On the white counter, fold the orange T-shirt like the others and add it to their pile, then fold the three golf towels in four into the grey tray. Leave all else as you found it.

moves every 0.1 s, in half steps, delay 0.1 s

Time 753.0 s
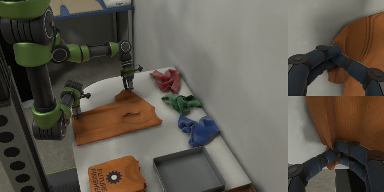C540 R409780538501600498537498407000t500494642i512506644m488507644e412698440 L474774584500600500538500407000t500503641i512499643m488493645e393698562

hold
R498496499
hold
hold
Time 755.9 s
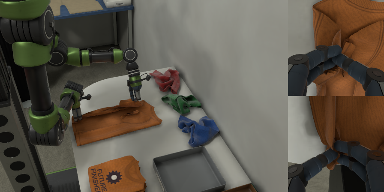C540 R411777531501600497537497407000t500494642i512506644m488507644e411697434 L484766554500600500538500407000t500503641i512499643m488493645e393698557

R503510482 L516532457
R503510482504504501500 L513534460500506500500
R503510487504504501500 L511534466498506499500
R503508490 L509530472
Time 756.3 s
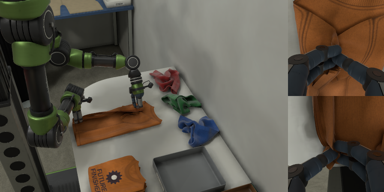C540 R412779528501600499535499406000t500494642i512506644m488507644e411697431 L487773545500600500536500407000t500503641i512499643m488493645e397697556

R502506491 L506524479498504499500
R500504493500502500500 L504516485
L502510491
hold
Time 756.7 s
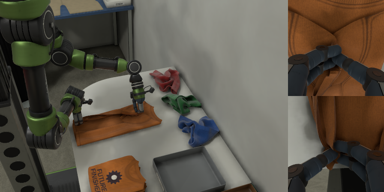C540 R412780527500600500534500406000t500494642i512506644m488507644e410697429 L489777542500600500534499406000t500503641i512499643m488493645e399697556

hold
hold
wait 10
R498500499 L499496492
R500500497 L502496481
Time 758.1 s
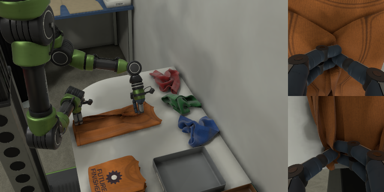C540 R412780527500600500533500406000t500494642i512506644m488507644e410696429 L489777541500600499533499406000t500503641i512499643m488493645e400696556

R499502494 L505496474
R500502493 L508496470
R500500493 L508502470
R500500493 L506508472
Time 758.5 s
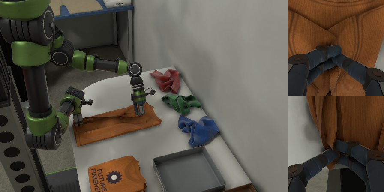C540 R412780526500600500533499406000t500494642i512506644m488507644e410696429 L490777538500600500534499406000t500503641i512499643m488493645e400696555

R500500493 L505514476
L505516484
R500500497 L503512490
hold
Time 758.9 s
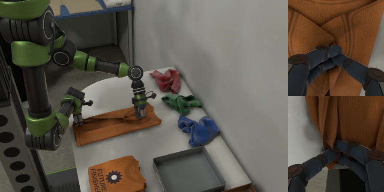C540 R413780525500600500533500406000t500494642i512506644m488507644e410696428 L491779534500600500533500406000t500503641i512499643m488493645e403696554

hold
R498500499
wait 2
R500500497t500518490i500485493m500485493
R499500494t500516491i500487494m500487494
R500500493t500511494i500491496m500491496 L498498499
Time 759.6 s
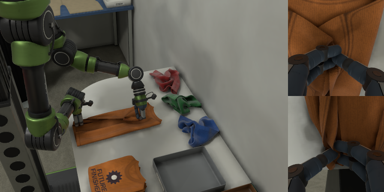C540 R413780525500600500533500406000t500494642i512506644m488507644e410696428 L491780533500600499533499406000t500503641i512499643m488493645e403696554

R500500493t500499500i500501500m500501500
R500498493t500491503i500508502m500507502
R500498493t500489503i500510502m500509502
R502500494t500488503i500511502m500510502
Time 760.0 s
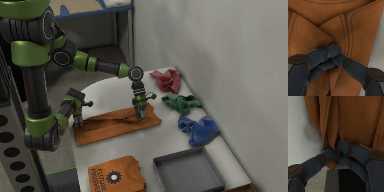C540 R413780524500600500533500406000t500493642i512507645m488508645e410696427 L491779533500600499533499406000t500503641i512499643m488493645e403696554

R502500494t500493501i500507501m500506501
R501500496t500495500i500505500m500505500
R499498494t500496500i500504500m500504500
R499498494m500504500
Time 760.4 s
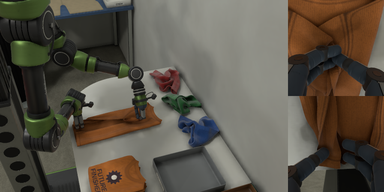C540 R414780523500600500533500406021t500480645i512518647m488518646e409696426 L491779533500600499533499406000t500503641i512499643m488493645e403696554

R500500493t500496500i500504500m500505500
R502500494i500504500
R502500494i500503500
hold
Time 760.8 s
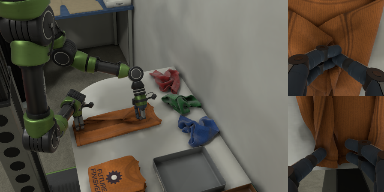C540 R414780522500600500533500406030t500476645i512522647m488523646e409695425 L491779533500600499533499406000t500503641i512499643m488493645e403696554

hold
hold
R499500494
R500500490
R503500482
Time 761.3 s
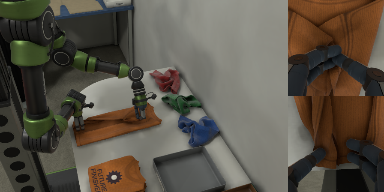C540 R414780521500600500533500406032t500475645i512524647m488524646e409695425 L491779533500600499533499406000t500503641i512499643m488493645e403696554

R506500479
R507500478
R507500478
R507500478
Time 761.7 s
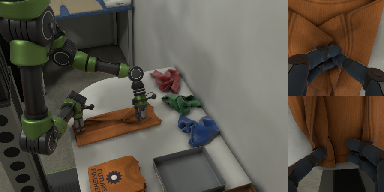C540 R415780518500600500533500406032t500475645i512524647m488524646e408694422 L491779533500600499533499406000t500503641i512499643m488493645e403696554

R507500478
R505500481
R505500484
hold
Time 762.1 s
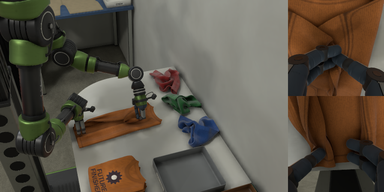C540 R417780515500600500533500406032t500475645i512524647m488524646e406694420 L491779533500600499533499406000t500503641i512499643m488493645e403696554

hold
hold
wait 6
R499490502
R498480503
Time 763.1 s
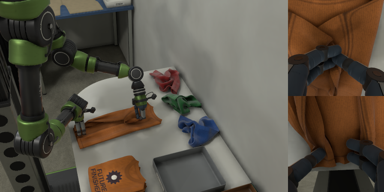C540 R417780513500600500533500406032t500475645i512524647m488524646e405693419 L491779533500600500533499406000t500503641i512499643m488493645e403696554

R498470506
R497464510
R496460522
R493458532
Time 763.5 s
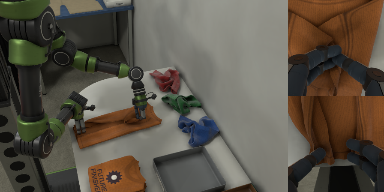C540 R417777514500600500533500406032t500475645i512524647m488524646e405693418 L491779533500600500533499406000t500503641i512499643m488493645e403696554

R491460544
R492466547
R493476535
R495486519
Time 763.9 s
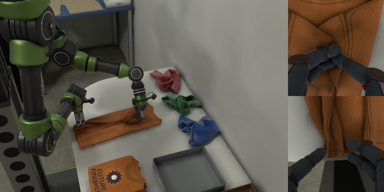C540 R416770520500600500533500406032t500475645i512524647m488524646e407694421 L491779533500600500533499406000t500503641i512499643m488493645e403696554

hold
hold
hold
R494508501501502498500
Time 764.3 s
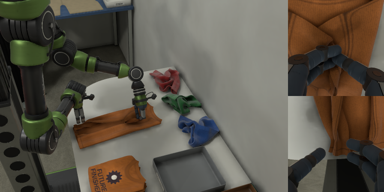C540 R416768523500600499533499406032t500475645i512524647m488524646e408695423 L491779533500600499533499406000t500503641i512499643m488493645e403696554

R490516503t500505499i500496499m500496499
R485526503500502500500t500503500i500497500m500497500
R483530502500504500500t500506498i500495499m500495499
R483534502t500515494i500488496m500488496
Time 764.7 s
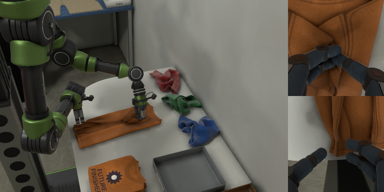C540 R415771523501600500533500405027t500478645i512522646m488522646e409695423 L491779533500600500533499406000t500503641i512499643m488493645e403696554

R487534500500504500500t500501500i500499500m500499500
R493532500t500509497i500492498m500493498
R496528499t500494504i500503503m500503503
R497524500t500504499i500496499m500496499
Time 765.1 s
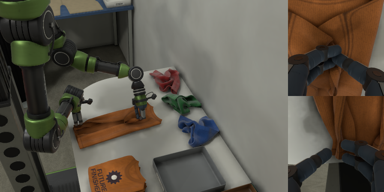C540 R413775524500600500531500405014t500485643i512516645m488516645e410695425 L491779533500600499533499406000t500503641i512499643m488493645e403696554

R497518500t500494503i500504502m500503502
R499512502
hold
hold
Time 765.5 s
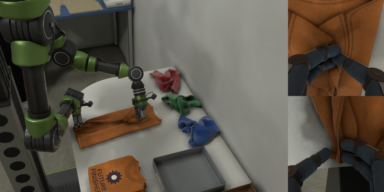C540 R413780523500600500530499405016t500483645i512516646m488516646e410696426 L491779533500600499533499406000t500503641i512499643m488493645e403696554

R498500499m500501500
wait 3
Rt500501500i500499500m500499500
Rt500505498i500496499m500496499
Rt500501500i500499500m500499500
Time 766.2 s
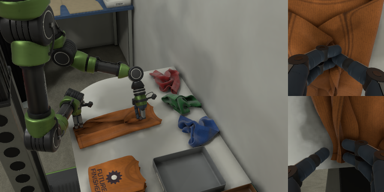C540 R413780523500600500530500405018t500482645i512517647m488517646e410696426 L491779533500600499533499406000t500503641i512499643m488493645e403696554

Rt500509497i500493498m500494498
Rt500499500i500499500m500500501
Rt500507497i500493498m500494498
Rt500497502i500502501m500502501
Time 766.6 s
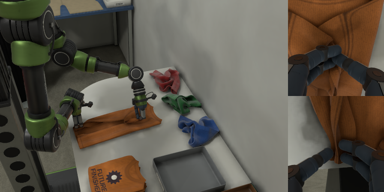C540 R413780523500600500530500405010t500486644i512513646m488514646e410696426 L491779533500600499533499406000t500503641i512499643m488493645e403696554

Rt500505499i500496499m500496499
Rt500496502i500502501m500502501
Rt500502500i500498500m500498500
Rt500497502i500502501m500502501
Rt500503499i500498499m500498499
Rt500499501i500501501m500501501
Rt500505498i500497499m500497499
Rt500511495i500491497m500491497
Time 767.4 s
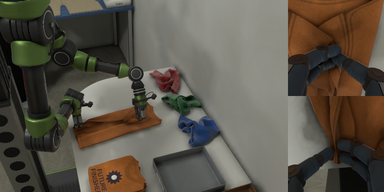C540 R413780523500600500530500405007t500488645i512511646m488512646e410696426 L491779533500600499533499406000t500503641i512499643m488493645e403696554

Rt500499501i500500501m500501501
Rt500499501i500500501m500500501
Rt500507497i500494498m500494498
Rt500519490i500485493m500484493
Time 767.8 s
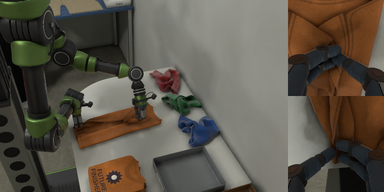C540 R413780523500600500530500405001t500491644i512508646m488510646e410696426 L491779533500600499533499406000t500503641i512499643m488493645e403696554

Rt500496502i500502501m500502501
Rt500498502i500500501m500501501
Rt500509496i500491496m500491497
Rt500522486i500481490m500481490
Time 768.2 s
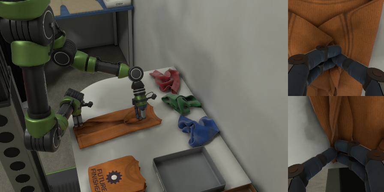C540 R413780523500600500530500405000t500493644i512507646m488508646e410696426 L491779533500600499533499406000t500503641i512499643m488493645e403696554

Rt500525483i500478488m500478488
Rm500480489
Rt500522486i500480489
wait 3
R497490508
R493482515
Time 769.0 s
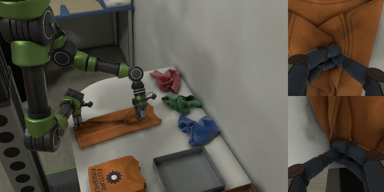C540 R413780523500600500530500405000t500497642i512503645m488505644e410696426 L491779533500600499533499406000t500503641i512499643m488493645e403696554

R491476521
R490474523
R490474523
R491474521
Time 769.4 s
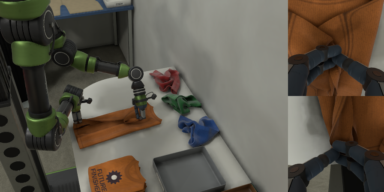C540 R412776527500600500530500405000t500497642i512503645m488505644e411696427 L491779533500600499533499406000t500503641i512499643m488493645e403696554

R493482515
hold
R498496503
hold
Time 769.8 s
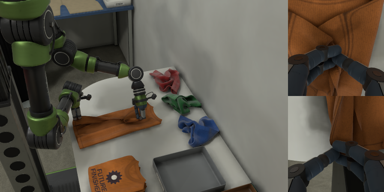C540 R411774529500600500530500405000t500497642i512503645m488505644e411696429 L491779533500600499533499406000t500503641i512499643m488493645e403696554

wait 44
R495498506
R491498515
R486496527
R485496536
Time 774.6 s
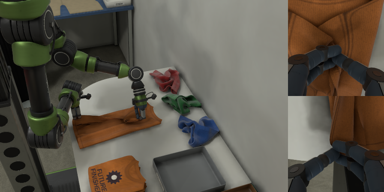C540 R411773531500600500530500405000t500497642i512503645m488505644e411697430 L491779533500600500533499406000t500503641i512499643m488493645e403696554

R483498542
R483498545503500500500
R481502544513500503500
R481504541525500504500
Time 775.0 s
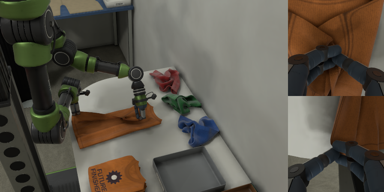C540 R409773537501600500530500405000t500497642i512503645m488505644e412698436 L491779533500600499533499406000t500503641i512499643m488493645e403696554

R481510541534500506500
R484512538538500504500
R484514533535500504500
R489512524528500504500
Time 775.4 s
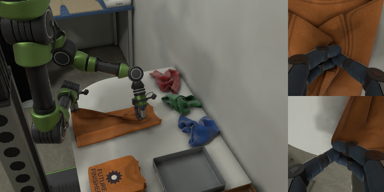C540 R406774544498599516530515406000t500497642i512504645m488505644e412698436 L491779533500600499533499406000t500503641i512499643m488493645e403696554

R493508515
R497504508509500502500
hold
hold
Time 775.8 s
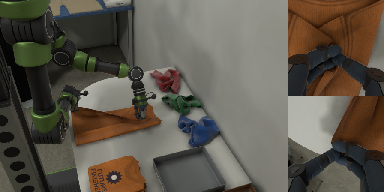C540 R405776548497596528530527409000t500497641i512504645m488505645e412698435 L491779533500600499533499406000t500503641i512499643m488493645e403696554

hold
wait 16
R499494494
R501490488
R507484475
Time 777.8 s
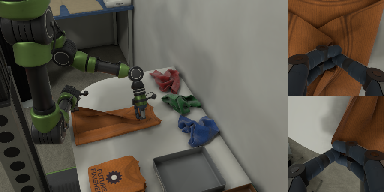C540 R405776548496596528530528409000t500497641i512504645m488505645e412698435 L491779533500600499533499406000t500503641i512499643m488493645e403696554

R510480465
R513482454
R515486451
R516492447
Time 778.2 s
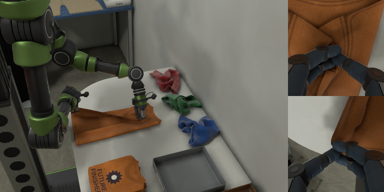C540 R407773542496596528530528409000t500497641i512504645m488505645e412697429 L491779533500600499533499406000t500503641i512499643m488493645e403696554

R517496445
R517502445
R516510447
R515518448497500500500
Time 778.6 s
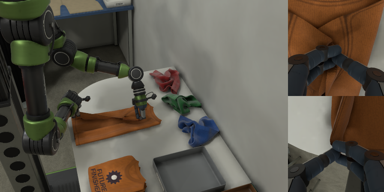C540 R409772533496596528530528409000t500497641i512503645m488505645e410694421 L491779533500600499533499406000t500503641i512499643m488493645e403696554

R515524451493500500500
R514528455487500500500
R512530461484500501500
R509528469483500502500
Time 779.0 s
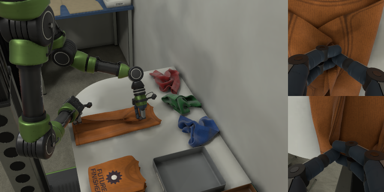C540 R412776525496597524530524408000t500497641i512503645m488505645e407693417 L491779533500600500533499406000t500503641i512499643m488493645e403696554

R507522478486500502500
hold
hold
hold
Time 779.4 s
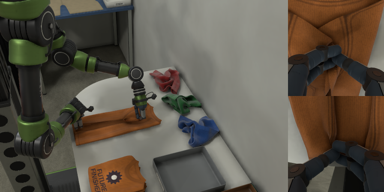C540 R413780521495598517530518406000t500497642i512503645m488505645e406693418 L491779533500600499533499406000t500503641i512499643m488493645e403696554

R498500499498500499500
hold
hold
hold
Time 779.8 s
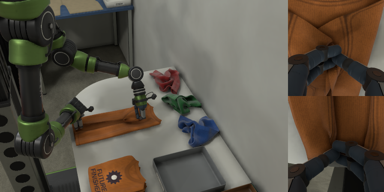C540 R413780521495599516530517406000t500497642i512503645m488505645e406693418 L491779533500600500533499406000t500503641i512499643m488493645e403696554

Rt500519488i500483491m500483491 L498498499t500481488i500513493m500519491
R498498499t500508496i500493496m500493496 Lt500493496i500503498m500509496
R500498497t500494502i500505501m500504501 L500496497t500506502i500492502m500498500
R500496497t500489504i500510502m500508502 L500496497t500512504i500488503m500493502
R500496497t500485504i500512502m500512502 L501494496t500515504i500488503m500490502
R500496497t500490503i500508502m500508502 Lt500511503
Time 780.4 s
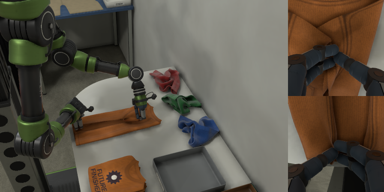C540 R413780520495599516530517406000t500492643i512507645m488508645e406693417 L491779533500600499533499406000t500507643i512493645m488491645e403696554

R498496496t500493501i500507501m500507501 L500494497t500507501i500493501m500493501
R498496496i500504500m500504500 L500496497i500495500m500496500
R498496496t500496500i500505500m500505500 L500496497t500504500i500494500m500496500
R501498496 L500496497
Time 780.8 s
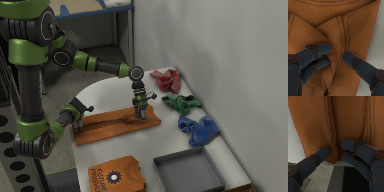C540 R414779520495599516530517406019t500481646i512517647m488517647e406693417 L491778532500600499534499406019t500519646i512484646m488482647e403696554

R500498497m500502500 L500496497
hold
hold
hold
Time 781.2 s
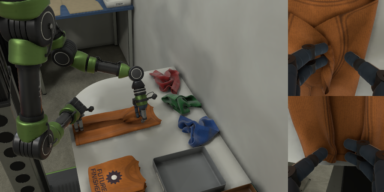C540 R414779519495599516530517406025t500478646i512520647m488520647e405692416 L492778532500600500533499406025t500522646i512480647m488480647e403696554

R501488496t500499500i500501500m500501500 L497486498i500499500m500499500
R502474491t500498500i500502500m500502500 L495474496t500501500i500498500m500498500
R504462488 L495464494
R505456486m500502500 L495460494t500502500i500498500m500498500
R505458486 L495460494
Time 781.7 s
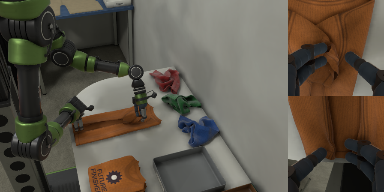C540 R414775518495599516530517406028t500477646i512522647m488522647e404692415 L491775531500600500534499406027t500522646i512478647m488478647e402696554

R505460486 L495464494
R503472492 L495474496
hold
Ri500501499
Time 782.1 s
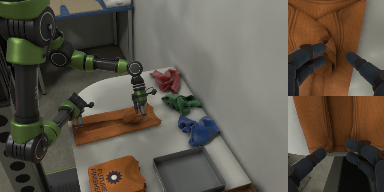C540 R415769516495599516530517406029t500476646i512522647m488523647e402690411 L491769530501600500534499406030t500524646i512477647m488477647e400696554

hold
hold
hold
R498500496 L492498504
R500500490 L484496508
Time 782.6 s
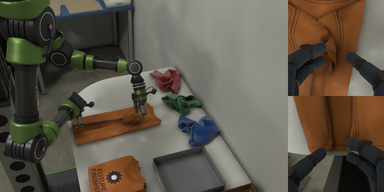C540 R415768516495599516530517406030t500476646i512523646m488523647e402690411 L491769530500600500534499406030t500524646i512477647m488477647e400696554

R500500480496500499500 L468496518
R502500471494500498500 L454494527
R505500461492500497500 L436492537
R507500452492500497500 L423490544
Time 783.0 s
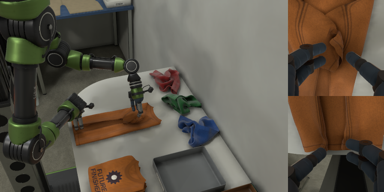C540 R416769513495599515530515406030t500476646i512523646m488523647e401689410 L487768533500600499534499406030t500524646i512477647m488477647e396697554

R507500448490500497500 L413492547
R507502448488500496500 L406492546502500501500
R508502450488500496500 L404494540
R506504456488500496500 L403494531
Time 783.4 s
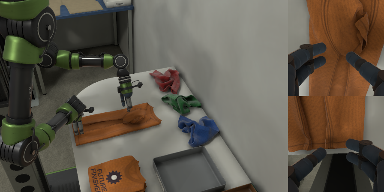C540 R417769504497600509530509405030t500476646i512523646m488523647e397687406 L472767541501600500534499406030t500524646i512477647m488477647e382699555

R505504464488500496500 L404496520
R502504474488500496500 L405496508
R501502483491500495500 L407498496
R499504492 L408500485
